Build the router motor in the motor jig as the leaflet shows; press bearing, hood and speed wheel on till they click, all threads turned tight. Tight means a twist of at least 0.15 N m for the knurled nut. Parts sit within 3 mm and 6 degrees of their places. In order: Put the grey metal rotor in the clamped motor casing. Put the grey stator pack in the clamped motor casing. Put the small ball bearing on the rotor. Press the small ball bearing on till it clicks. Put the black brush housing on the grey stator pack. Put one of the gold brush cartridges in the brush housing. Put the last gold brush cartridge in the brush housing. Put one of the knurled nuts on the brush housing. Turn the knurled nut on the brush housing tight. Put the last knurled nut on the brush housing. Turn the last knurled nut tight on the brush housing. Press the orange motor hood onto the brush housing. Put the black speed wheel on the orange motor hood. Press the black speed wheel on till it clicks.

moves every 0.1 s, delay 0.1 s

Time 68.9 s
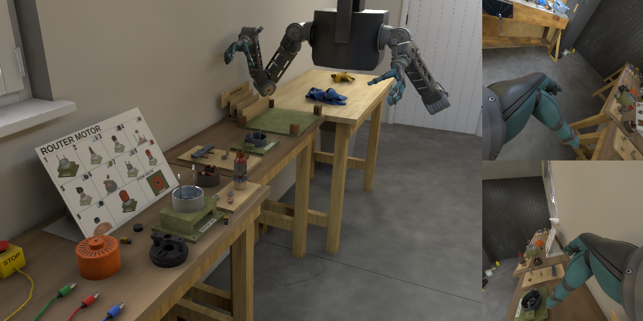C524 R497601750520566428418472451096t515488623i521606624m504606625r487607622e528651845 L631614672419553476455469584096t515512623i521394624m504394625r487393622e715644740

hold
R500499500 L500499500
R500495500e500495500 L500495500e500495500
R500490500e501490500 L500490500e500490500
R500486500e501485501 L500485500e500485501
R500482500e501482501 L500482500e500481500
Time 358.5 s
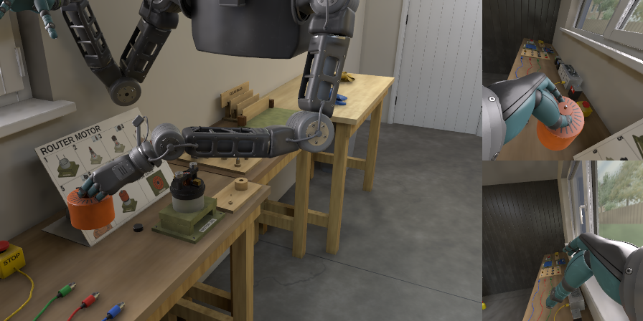C524 R379533507523562425426461445096t515488623i521606624m504606625r487607622e404590601 L410622483433565535546500589017t516476624i515431625m506455563r490457556e541598514

L511469512501505500500e515495479
L522480522500511500500
L532491533500515500500
L537499537501517500500e539500495
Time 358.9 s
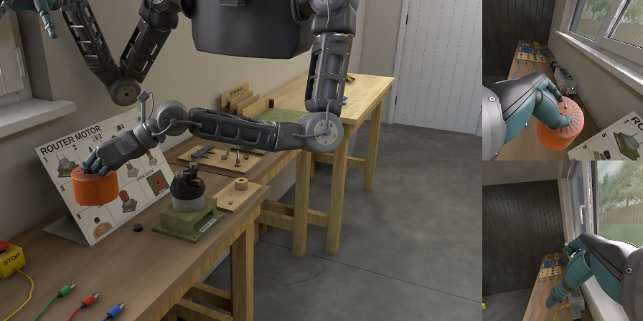C524 R379532507523562425426461445096t515488623i521606624m504606625r487607622e403590601 L415609488435565540552500585017t516476624i515431625m506455563r490457556e548596507

L537501539501518500500e539497494
L538502539500518500500
L539502538500518500500
L538503539501518500500
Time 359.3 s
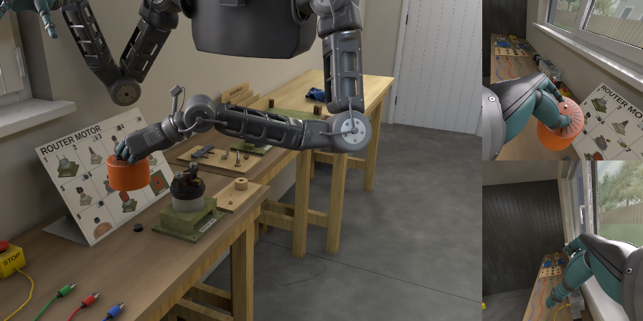C524 R379532507523562425426461445096t515488623i521606624m504606625r487607622e403590601 L431609505447565554572500570017t516476624i515431625m506455563r490457556e564595504

L537502539501518500500
L537502539501518500500
L536502537501517500500
L531502532500515500500
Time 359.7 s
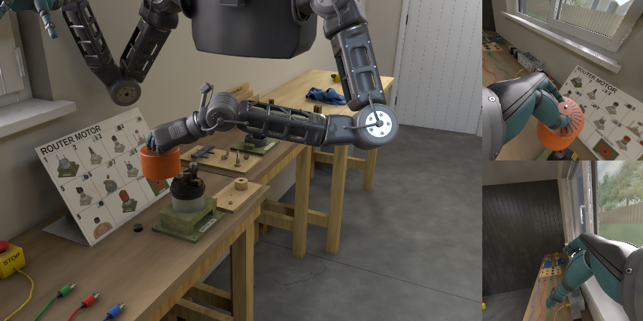C524 R379532507523562425426461445096t515488623i521606624m504606625r487607622e403590601 L448610522463565567587499549017t516475624i515431625m506455563r490457556e577590500

L525501526500512500500
L517500518500508500500
L510500510501505500500
L504500504501503500500
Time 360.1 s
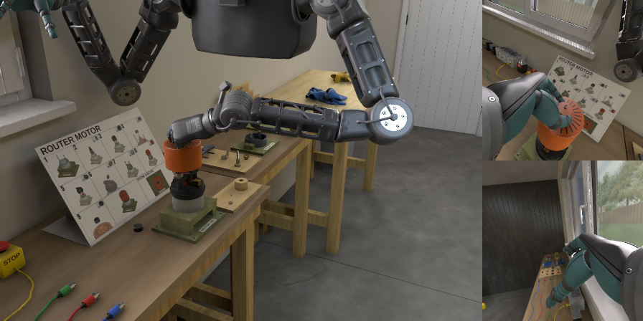C524 R379533507523562425426461445096t515488623i521606624m504606625r487607622e403590601 L459610534475565572594499533017t516476624i515431625m506455563r490457556e584586498

hold
hold
hold
hold
L499507500499500501500
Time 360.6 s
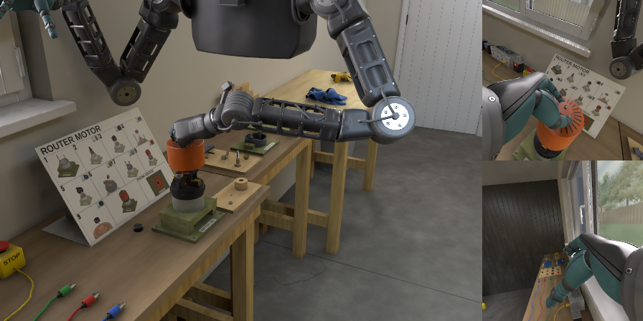C524 R379532507523562425426461445096t515488623i521606624m504606625r487607622e404590601 L460610535477565573595499531017t516476624i515431625m506455563r490457556e585585498

L499515500499500502500
L499521500
L500525499500500501500
L500526500
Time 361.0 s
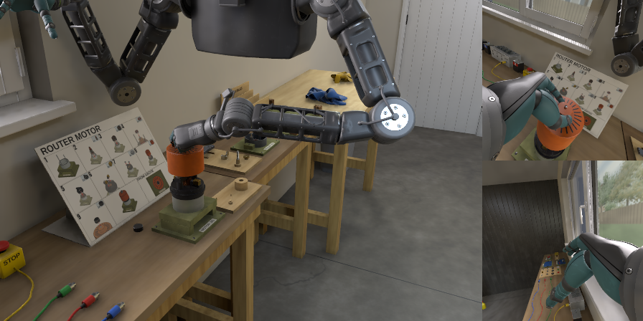C524 R379533507523562425426461445096t515488623i521606624m504606625r487607622e404590601 L460616535476565572595501531017t516476624i515431625m506455563r490457556e585586499

L500525500
L499518500
L500512500
L500509500
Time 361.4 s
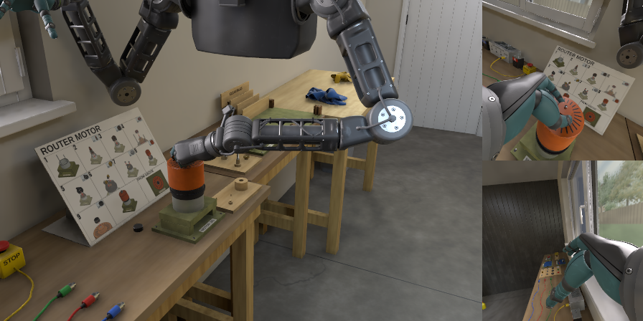C524 R379532507523562425426461445096t515488623i521606624m504606625r487607622e403590601 L460626535476565572595501531017t517476624i515431625m506455563r490457556e585587500

L500507500
L500504500
hold
Lt500480495
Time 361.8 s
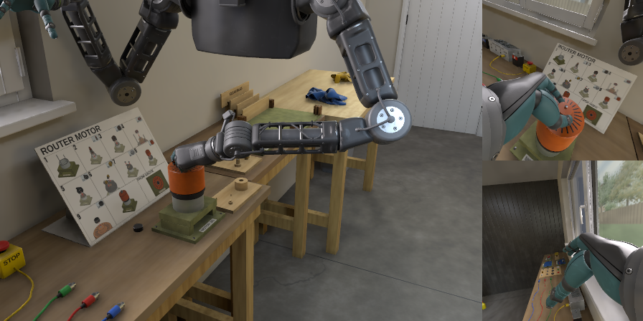C524 R379532507523562425426461445096t515488623i521606624m504606625r487607622e404590601 L460629535476564573595501531017t517476624i515431625m506455563r490457556e584587500

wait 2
L501503499
L501506499499500499500
L502508499
L503510499
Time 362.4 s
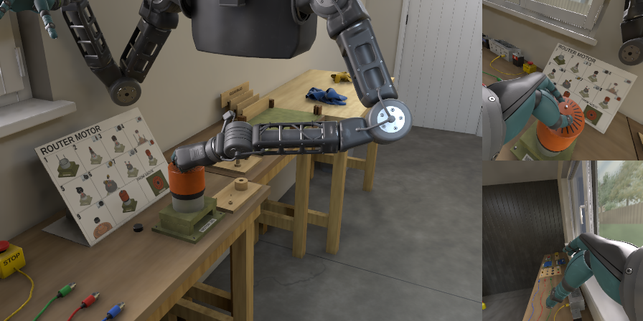C524 R379532507523562425426461445096t515488623i521606624m504606625r487607622e404590601 L460629535476565572595501531018t518476624i516432625m506455563r490457556e584587500

L503512500499500498500
L504513500
L504513500
hold
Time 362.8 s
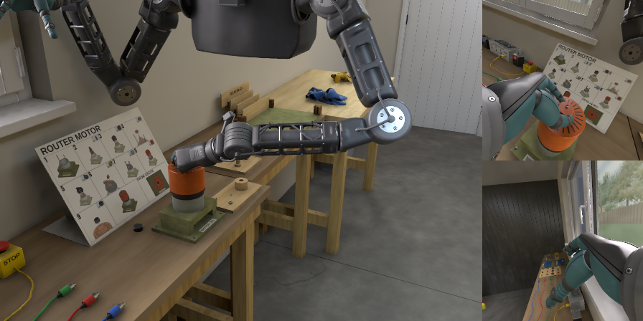C524 R379532507523562425426461445096t515488623i521606624m504606625r487607622e404590601 L460629535476565572595502531018t520476624i517432625m506455563r490457556e584587500

hold
L505515501499500497500
L505518501
L506520501499501496500
L507522501
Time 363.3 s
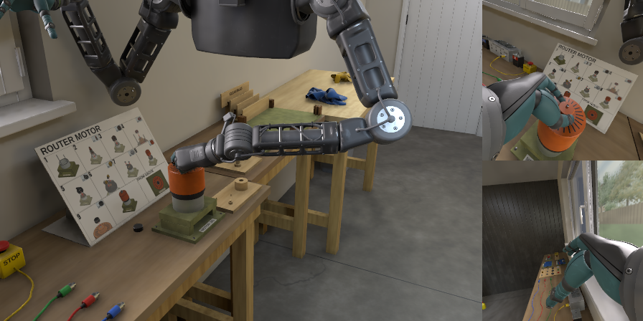C524 R379532507523562425426461445096t515488623i521606624m504606625r487607622e404591601 L460630534475564572595502531018t521477625i518433625m506455563r490457556e584587500

L508523502498500495500
L508525502
hold
hold
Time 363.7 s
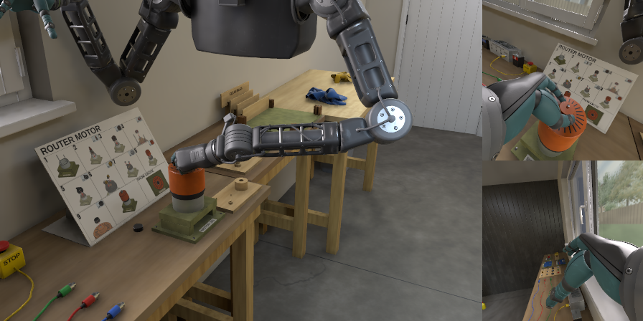C524 R379532507523562425426461445096t515488623i521606624m504606625r487607622e404590601 L460630534475564572595503531018t522477625i519433625m506455563r490457556e585587500

L509526503
L509527503
hold
L509527503
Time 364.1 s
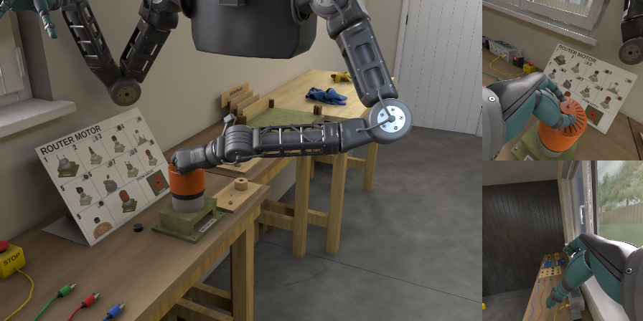C524 R379532507523562425426461445096t515488623i521606624m504606625r487607622e404591601 L460630534475564573595503530018t523477625i520433625m506455563r490457556e585587500

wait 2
L508523503
L506519503
L505515503499500495500
L504511503499500496500
